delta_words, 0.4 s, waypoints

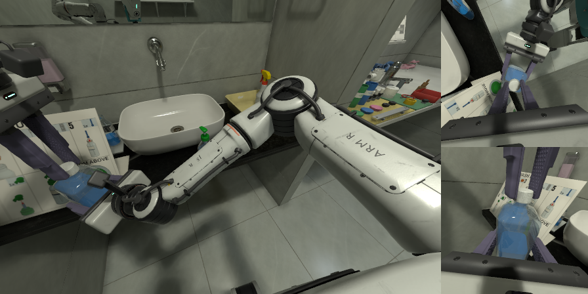R -348 352 210, -89 34 30, 32 -1 95, 72. L -328 239 202, 0 100 0, 16 0 -99, 31. Base. Camera 459, 0 67 74, 100 0 0

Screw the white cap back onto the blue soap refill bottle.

R up 1 close 10 L down 4 near 1 cw 37 close 30 B500500500
